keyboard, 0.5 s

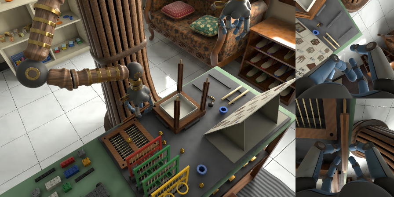R -109 937 785, 0 100 0, 11 0 99, 46, tips 0 -33 179, 32 0 179, 0 32 179, -32 0 179. L 378 631 1003, 0 100 0, -66 0 76, 55, tips 0 37 179, -26 0 114, 0 -37 179, -35 0 179. Base. Camera 973, -5 73 68, 100 7 0

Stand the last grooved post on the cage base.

R> x18 thumb 0 10 1 index -9 0 0 middle 0 -10 0 ring 9 0 0
